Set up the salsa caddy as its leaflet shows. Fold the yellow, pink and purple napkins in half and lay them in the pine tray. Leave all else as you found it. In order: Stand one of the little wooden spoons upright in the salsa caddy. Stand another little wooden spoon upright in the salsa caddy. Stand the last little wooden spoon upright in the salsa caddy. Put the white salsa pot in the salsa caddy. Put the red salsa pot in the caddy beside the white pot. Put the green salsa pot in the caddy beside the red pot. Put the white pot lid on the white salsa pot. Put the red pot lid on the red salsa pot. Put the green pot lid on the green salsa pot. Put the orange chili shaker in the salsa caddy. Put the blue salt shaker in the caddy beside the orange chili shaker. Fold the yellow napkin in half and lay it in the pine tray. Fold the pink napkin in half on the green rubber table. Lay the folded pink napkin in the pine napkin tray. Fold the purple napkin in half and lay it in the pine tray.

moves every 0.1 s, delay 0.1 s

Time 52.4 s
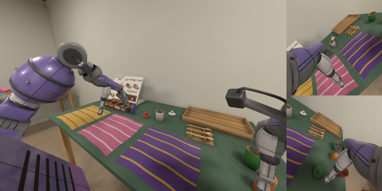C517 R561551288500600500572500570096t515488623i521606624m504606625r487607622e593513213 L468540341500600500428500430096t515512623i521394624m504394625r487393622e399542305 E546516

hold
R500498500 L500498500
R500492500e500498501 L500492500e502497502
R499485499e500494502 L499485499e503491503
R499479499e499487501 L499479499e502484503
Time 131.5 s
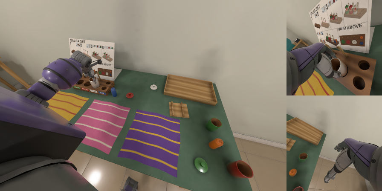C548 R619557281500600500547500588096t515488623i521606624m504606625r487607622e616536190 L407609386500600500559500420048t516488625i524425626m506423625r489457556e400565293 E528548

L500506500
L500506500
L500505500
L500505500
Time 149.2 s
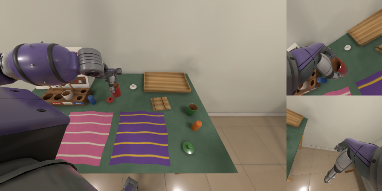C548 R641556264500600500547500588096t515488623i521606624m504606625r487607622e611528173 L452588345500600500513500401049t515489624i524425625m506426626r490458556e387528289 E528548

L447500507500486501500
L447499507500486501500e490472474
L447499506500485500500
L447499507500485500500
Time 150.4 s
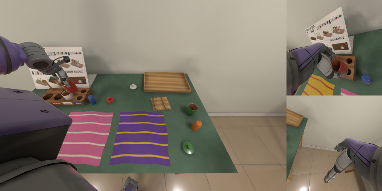C548 R641556264500600500547500588096t515488623i521606624m504606625r487607622e611528173 L383589354500600499565499424049t515489624i524425625m506426626r490458556e382506270 E528548

L447502508501490501500e499508503
L448503507501490501500
L448504507500490500500
L456514506500492500500
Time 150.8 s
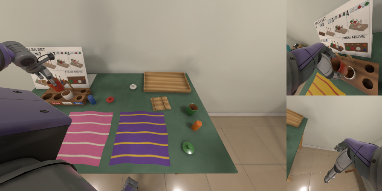C548 R641556264500600500547500588096t515488623i521606624m504606625r487607622e611528173 L363590357500600499574499433049t515489624i524425625m506426626r490458556e382509271 E528548

L470532504500495501500
L485540502
L495534501501499501500
L499521500
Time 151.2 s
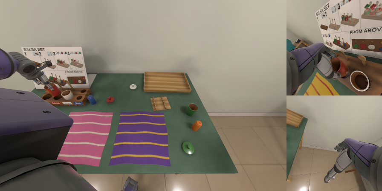C548 R641556264500600500547500588096t515488623i521606624m504606625r487607622e611528173 L352603358500600499578499438049t515489624i524425625m506426626r490458556e382516277 E528548

L501508500
L501502500
hold
hold
hold
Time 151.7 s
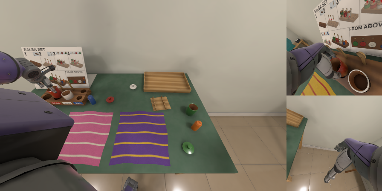C548 R641556264500600500547500588096t515488623i521606624m504606625r487607622e611528173 L352606358500600500579500438049t515489624i524425625m506426626r490458556e382519279 E528548

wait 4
L500500499
L499500498
L499501497
L499502497
L499504497
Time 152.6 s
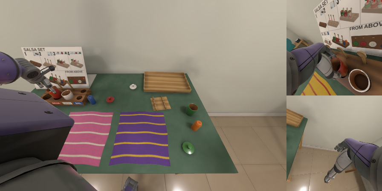C548 R641556264500600500547500588096t515488623i521606624m504606625r487607622e611528173 L352607357500600500579500438049t515489624i524425625m506426626r490458556e382518279 E528548

L499505498
L500506500
L500505500
L500505500
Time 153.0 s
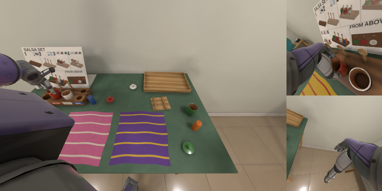C548 R641556264500600500547500588096t515488623i521606624m504606625r487607622e611528173 L351609357500600500579500438049t515489624i524425625m506426626r490458556e382519280 E528548

L500505500
L500506500
L500506500
L500506500
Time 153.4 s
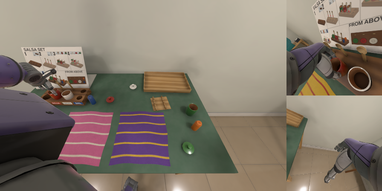C548 R641556264500600500547500588096t515488623i521606624m504606625r487607622e611528173 L351611357500600500579500438049t515489624i524425625m506426626r490458556e383521281 E528548

L500505500
L500505500
L500505500
L500505500
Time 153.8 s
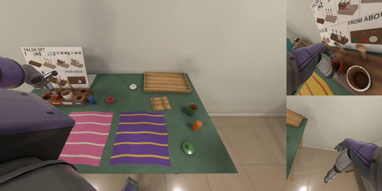C548 R641556264500600500547500588096t515488623i521606624m504606625r487607622e611528173 L351614357500600500579500438049t515489624i524425625m506426626r490458556e383522281 E528548

L500505500
L500505500
L500504500
L500499499
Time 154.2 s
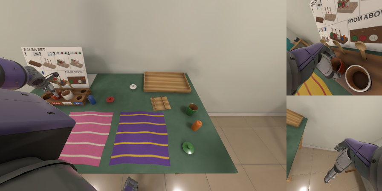C548 R641556264500600500547500588096t515488623i521606624m504606625r487607622e611528173 L351615357500600500579500438049t515489624i524425625m506426625r490458556e383523282 E528548

hold
L500500500
hold
hold
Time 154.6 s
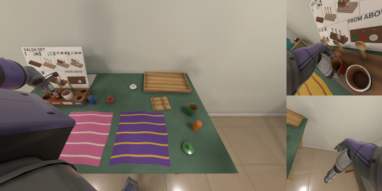C548 R641556264500600500547500588096t515488623i521606624m504606625r487607622e611528173 L351615357500600500579500438049t515489624i524425625m506426626r490458556e383523282 E528548

hold
Lt501488499i499506499m500506498r500499500
Lt500499500i500501500m500501500r500499500
Lt500501500i500499500m500499500r500501500
Lt500501500i500498500m500498500r500501500
Lt500501500i500498500m500498500
Lt500502500i500497500m500497500
Lt500506500i500491500m500490500r500501503
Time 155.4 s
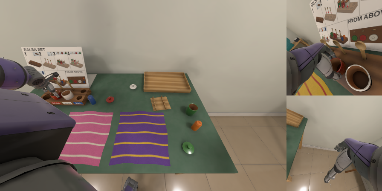C548 R641556264500600500547500588096t515488623i521606624m504606625r487607622e611528173 L351615357500600500579500438055t515492624i524422625m506423626r490458556e383523282 E528548

Lt500504500r500501505
Lt500501500r500501505
Lt500497500i499498500r500501506
Lr500500505
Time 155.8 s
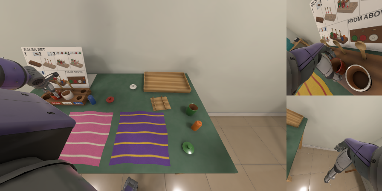C548 R641556264500600500547500588096t515488623i521606624m504606625r487607622e611528173 L351615357500600500579500438066t515495624i524414625m507414626r490460562e383523282 E528548

Lt500497500r500500504
hold
hold
L500488500t500504500i500496500m500496500
L500474500
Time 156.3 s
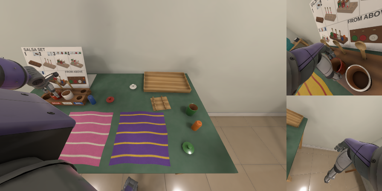C548 R641556264500600500547500588096t515488623i521606624m504606625r487607622e611528173 L351615357500600500579500438064t516493624i523414625m507414626r490460566e383522281 E528548

L501460499
L505453500
L518456499499503499500
L534467499499506499500
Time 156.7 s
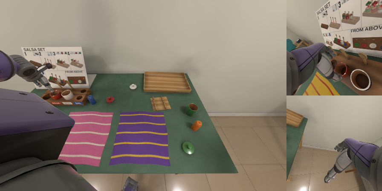C548 R641556264500600500547500588096t515488623i521606624m504606625r487607622e611528173 L353597357499600500578501438071t515496624i523410625m507410626r490460566e382512275 E528548

L545478499500508500500
L551489498500508500500
L554494498500508500500
L553495499500508499500
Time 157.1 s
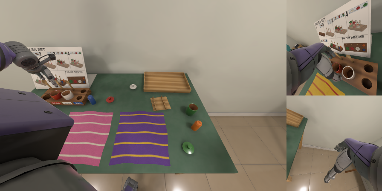C548 R641556264500600500547500588096t515488623i521606624m504606625r487607622e611528173 L370589356499600500572500430071t515496624i523410625m507410626r490460566e382507271 E528548

L553495499499509499500
L553495498499509499500e499506503
L554495498500509499500
L553495498500509500500
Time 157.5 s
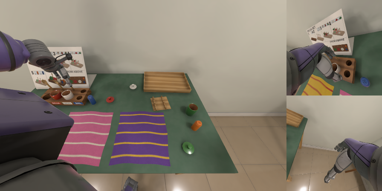C548 R641556264500600500547500588096t515488623i521606624m504606625r487607622e611528173 L393587356500600500562500422071t515496624i523410625m507410626r490460566e382507272 E528548

L552496499500509500500
L553498499499511499500
L554500499499513499500
L554502500500514500500
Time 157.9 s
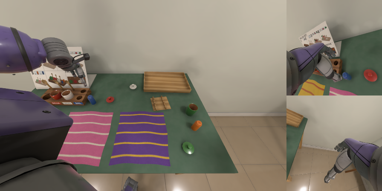C548 R641556264500600500547500588096t515488623i521606624m504606625r487607622e611528173 L419585355500600500548500412071t515496624i523410625m507410626r490460566e383515280 E528548

L554502500500514500500
L554502500500513499500
L554502500500513499500
L553502500500514500500
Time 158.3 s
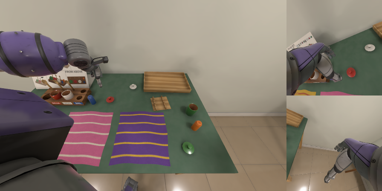C548 R641556264500600500547500588096t515488623i521606624m504606625r487607622e611528173 L442586355500600500530500405071t515496624i523410625m507410626r490460566e388530291 E528548

L554503499500515500500
L554503499500514500500e528536527
L554502500500513500500
L555502500500514500500
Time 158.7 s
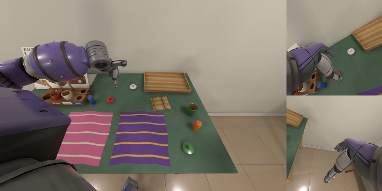C548 R641556264500600500547500588096t515488623i521606624m504606625r487607622e611528173 L462587355500600500512500401071t515496624i523410625m507410626r490460566e396543299 E528548

L552503500500514500500
L553502499500514499500
L554502499500514499500
L553502499501513500500
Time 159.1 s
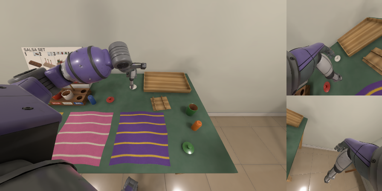C548 R641556264500600500547500588096t515488623i521606624m504606625r487607622e611528173 L486588355500600499491499400071t515496624i523410625m507410626r490460566e412555310 E528548

L553503496501513500500e539510515
L553503493500513499500
L551504489500512499500
L551505485500512499500
